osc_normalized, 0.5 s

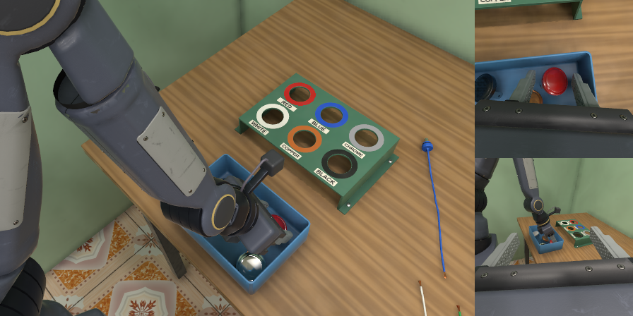R 369 -82 293, 6 99 -9, 98 -4 21, 110. L 418 272 41, 51 11 -85, 21 -98 0, 56. Camera 280 11 656, 17 54 -82, 93 -36 -4

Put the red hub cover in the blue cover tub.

[0.000, 0.000, 0.000, 0.000, 0.000, 0.000, -1.00, -0.010, 0.008, 0.310, 0.000, 0.000, 0.000, -0.74]
